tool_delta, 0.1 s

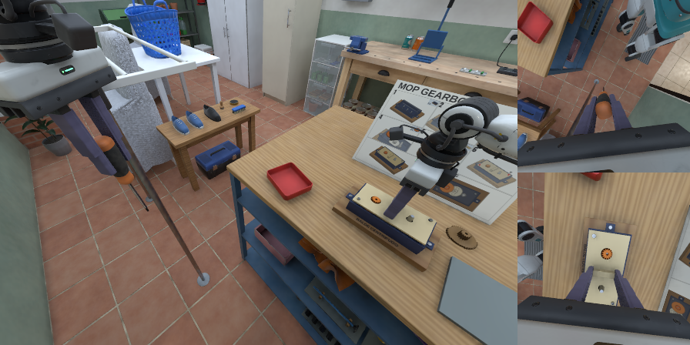R 360 431 309, 0 100 0, 72 0 69, 49. L -258 232 266, 0 100 0, -21 0 -98, 29. Camera 1370, 0 70 71, 100 0 0

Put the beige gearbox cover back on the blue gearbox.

R500500507500500500490 L500500500500500500471
